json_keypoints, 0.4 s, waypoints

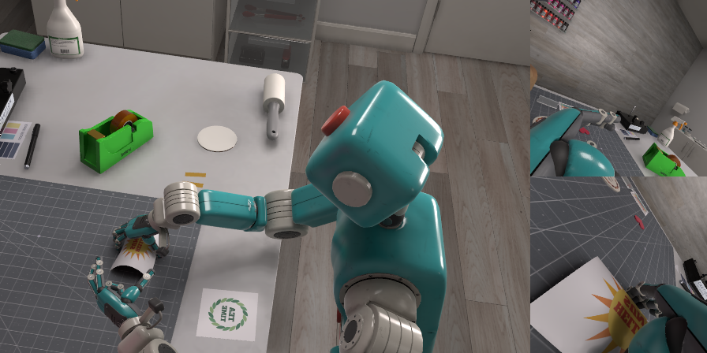R 449 -132 8, 0 -1 -100, 100 -8 0, 63, tips 9 -6 80, 14 70 79, 2 74 77, -8 78 76, -19 76 62. L 416 44 186, 0 -100 0, -100 0 -9, 63, tips 10 8 81, 16 -69 82, 4 -70 83, -7 -26 44, -15 -25 40. Camera 206 612 947, 3 -73 -69, -99 -12 9
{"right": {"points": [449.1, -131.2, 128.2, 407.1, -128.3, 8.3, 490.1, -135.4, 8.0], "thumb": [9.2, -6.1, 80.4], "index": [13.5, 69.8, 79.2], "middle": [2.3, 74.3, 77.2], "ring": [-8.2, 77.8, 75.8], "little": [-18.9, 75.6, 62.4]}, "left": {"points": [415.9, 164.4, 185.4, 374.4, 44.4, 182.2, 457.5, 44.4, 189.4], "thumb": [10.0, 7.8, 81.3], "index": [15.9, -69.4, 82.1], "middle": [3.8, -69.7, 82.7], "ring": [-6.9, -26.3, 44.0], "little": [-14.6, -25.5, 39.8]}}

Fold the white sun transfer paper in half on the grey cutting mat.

{"right": {"points": [449.8, -131.5, 127.1, 428.2, -130.4, 7.1, 471.3, -134.1, 7.1], "thumb": [11.4, 24.1, 80.7], "index": [13.6, 54.6, 83.1], "middle": [2.3, 62.8, 82.2], "ring": [-8.2, 67.2, 80.0], "little": [-18.9, 66.5, 68.6]}, "left": {"points": [416.0, 164.5, 185.4, 374.5, 44.5, 182.1, 457.6, 44.5, 189.2], "thumb": [9.9, 7.6, 81.3], "index": [15.4, -69.4, 82.1], "middle": [3.7, -69.7, 82.7], "ring": [-6.9, -26.4, 44.0], "little": [-14.3, -25.5, 40.1]}}
